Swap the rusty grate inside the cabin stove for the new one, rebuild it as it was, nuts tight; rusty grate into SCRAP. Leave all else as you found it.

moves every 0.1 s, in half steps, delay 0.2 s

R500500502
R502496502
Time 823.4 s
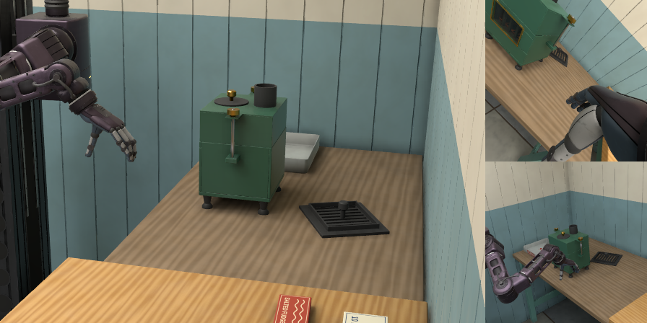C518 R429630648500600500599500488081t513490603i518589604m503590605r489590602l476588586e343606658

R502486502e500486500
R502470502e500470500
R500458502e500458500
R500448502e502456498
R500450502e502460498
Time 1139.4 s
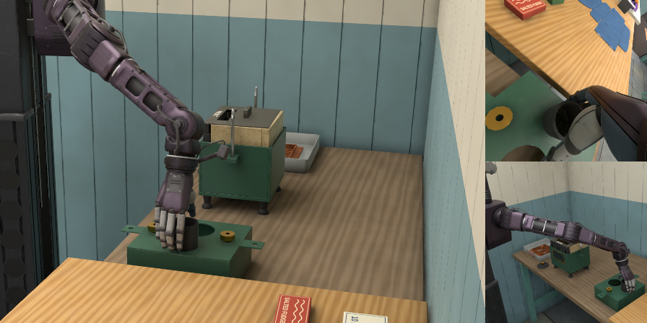C518 R474649589508595531475532408081t512490603i518589604m503590605r489590602l477586587e426568633

R498500506t500504501i500490501m500495500r500495500l500495502
R498504506
Rt500508501i500492501m500495500l500495502
Rt500507501i499499501m500495500r500496500l500495502
Rt500505500m500495500r500496500l499494502
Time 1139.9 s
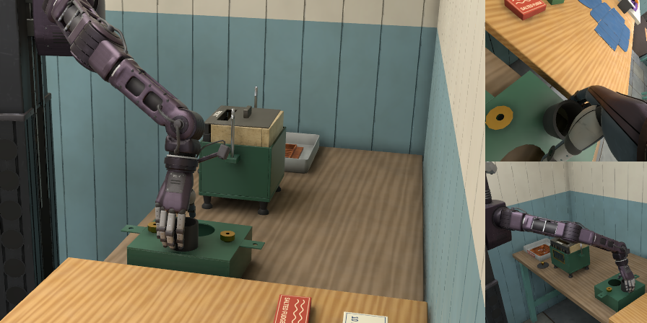C518 R474649589508595531475532408079t513492604i518582605m503586605r489586603l477581589e426568633

Rt500504500m500495500r500496500l499495501
Rt500504500i500499500m500495500r500496500l499497500
Rt500504500i500500499m501500500r500496500l500500499
Rt500504500i500501500m500501500r500496500l500501499
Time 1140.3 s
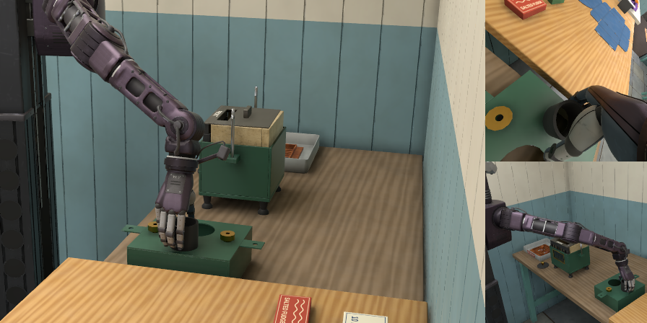C518 R474650589508595531475532408070t513499605i518582605m503581605r489582602l477573592e426568633

Rt500504500m500501500r500496500l499502498
Rt500504500r500496500
Rt500504500i500499500r500496500
Rt500504500i500499500r500496500l500498499
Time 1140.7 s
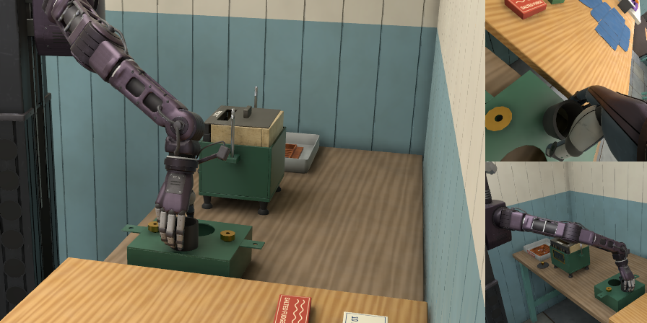C518 R474650590508595531475532408065t513504605i518583605m503581605r489576602l478569593e426568633

Rt500504500i500501500r500496500l500495500
Ri500501500r500495500l500494500
Rt500503500r500495500l500494500
Rt500503500r500495500l500494500
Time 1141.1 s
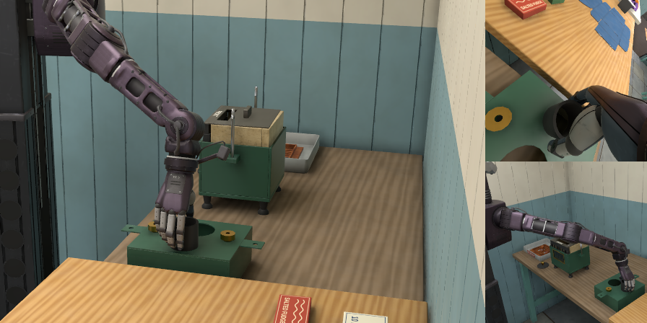C518 R474650590508595531475532408061t513509605i518583605m503581605r489572602l477567591e426568633

Rt500503500r500500499l500494500
Rt500503500l500495500
Rt501520496i500488502m500494500r500509500l500517500
Rt504541484i499475501m500487499l500520499
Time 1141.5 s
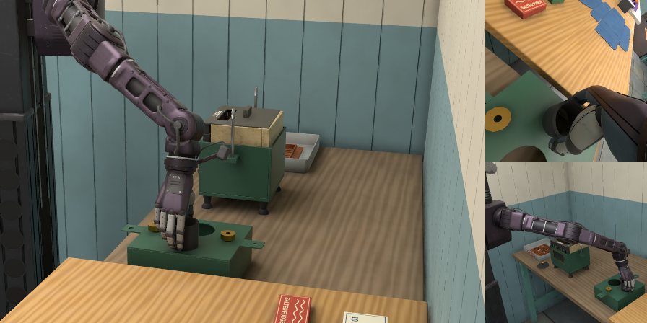C518 R474650590508595531475532408058t513512605i518584605m503581605r489568602l477560592e426568633

Rt507552470i499465498m500481498
R498498502t508550471i499465497r501498500
Rt508550470i499462495m501478497r501492500l500498501
hold
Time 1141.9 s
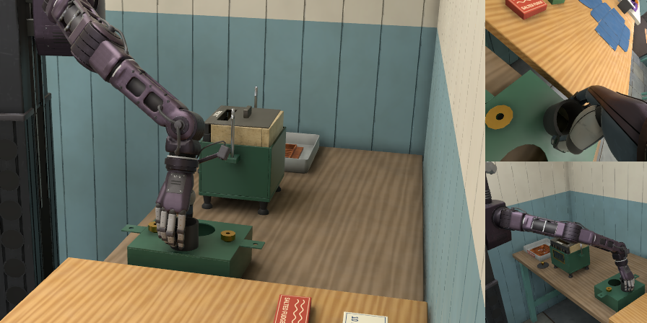C518 R474650590508595530476531408051t512517604i518581606m503580605r489577602l476577591e426568633

Rr500492499
Rt509549469m501477497r500502500
hold
R496496498
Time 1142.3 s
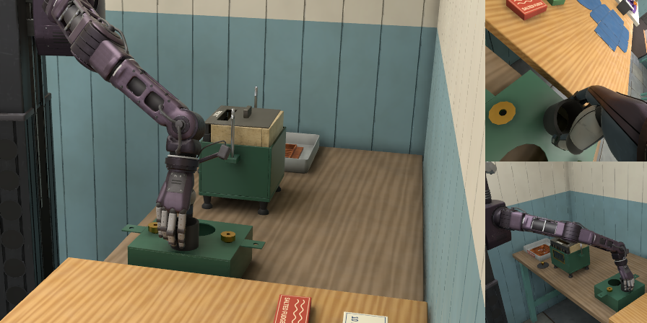C518 R474650590508595529476531408051t512518604i519581605m503580605r490571602l476575592e426568633

R498492500t508549470r500496500
R498488502r500492499
R498484504r500496499
R498480506i498461495r500504500
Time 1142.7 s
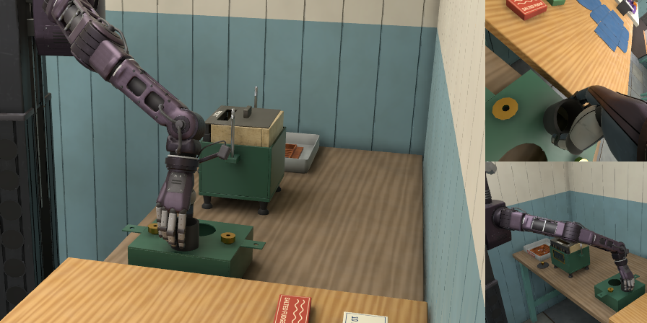C518 R474650590508595529476530408051t513518604i519582605m503580605r490573602l476575592e426568633

R498476506
R498468506
R496462506t507548469i498462496m501478497r500492499
R496460504
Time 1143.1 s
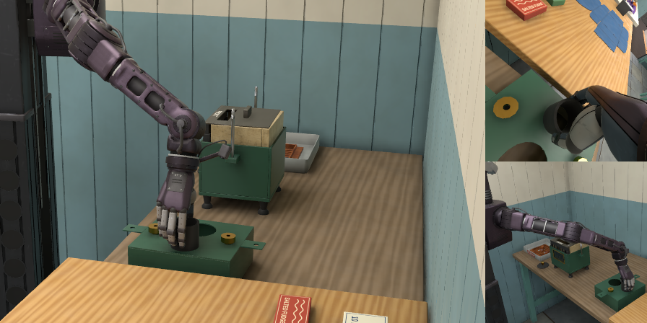C518 R474649590507595529476530408050t513519604i519583605m503581605r489573602l476575592e425567632

R496452502r500498500
R496458502r501504500
hold
hold
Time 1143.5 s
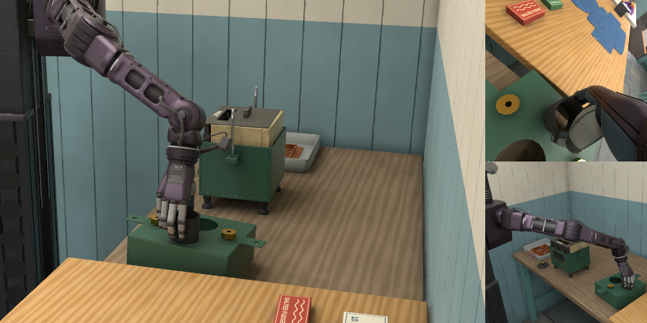C518 R474645590507595529475530408050t514520604i518583605m502581605r489569602l476575592e423564631

Rr500497500
Rr500494500
Rr500496500
R495476508r500502500
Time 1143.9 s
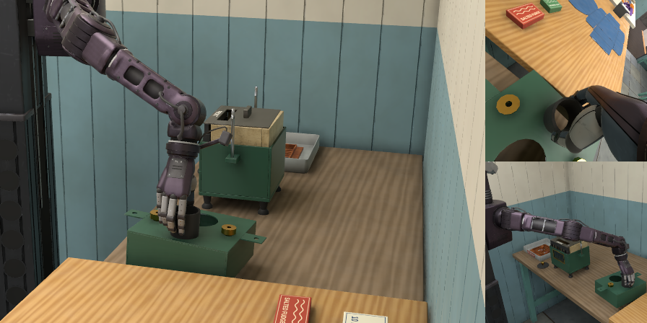C518 R475642590507595529475530408050t514520604i519584605m502582605r490573602l476575592e422563630

R495468510502498496500
R495458512504496494500
R495456514505494492500r500498500
R495454514505496492500r500495500
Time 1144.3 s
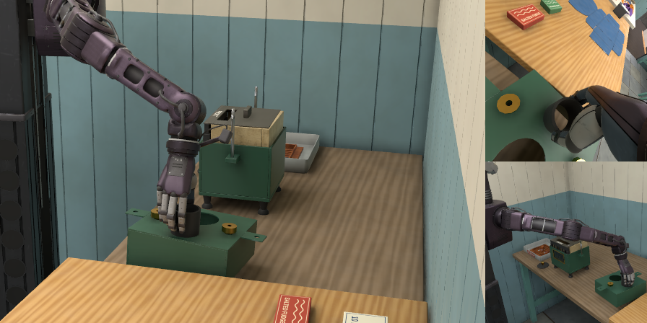C518 R475641591507595529475530408050t514520604i519584605m502582605r489572602l476575592e421562630

R497458512505496492500r500497500
R495462510r500502500
R497468510504496496500
hold
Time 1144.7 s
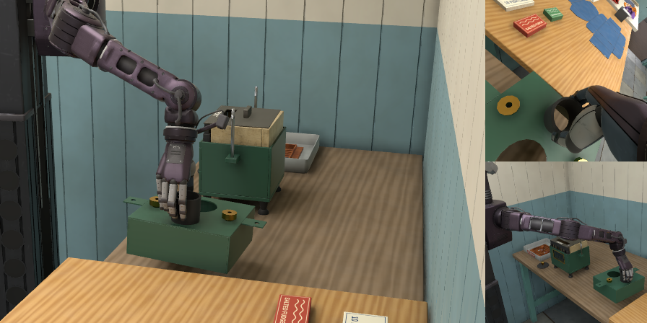C518 R475635592510595530480531407050t514520604i519584605m502582605r489571602l476575592e416559628

R496482506r500496500
Rr501494500
Rr500497500
Rr500502500
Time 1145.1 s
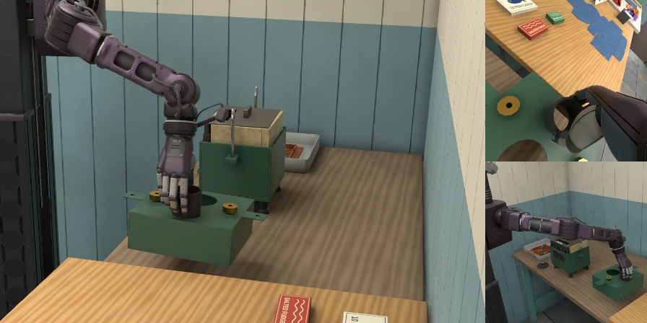C518 R475633593511595530482532407050t513521604i519584605m502582605r489573602l476575592e414558627

R496480504
R496470504
R498458504r501497500
R500450506r501495500
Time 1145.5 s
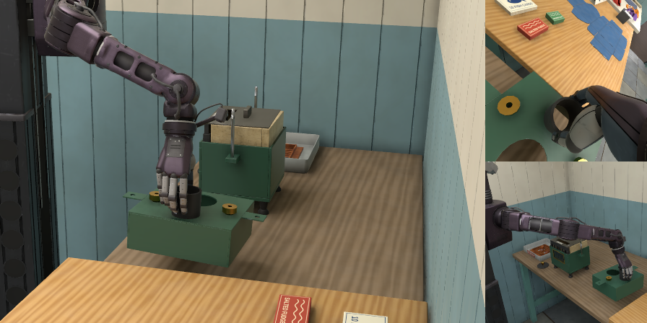C518 R475633593510595530482532407050t513521604i519584605m502582605r489573602l476575592e414558627

R505444512504496498500r500497500
R512440521504492498500r500501500
R524440528504488498500
R533442537504484498500
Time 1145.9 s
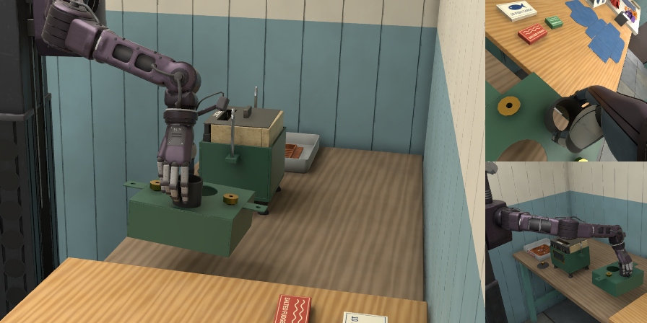C518 R475626594510595530483532407050t514521604i519584605m502582605r489571602l476575592e412557627

R541444543506480498500r500497500
R546444548504478498500
R548444550504476498500e533488509
R548446550504476498500r500502500e535484509
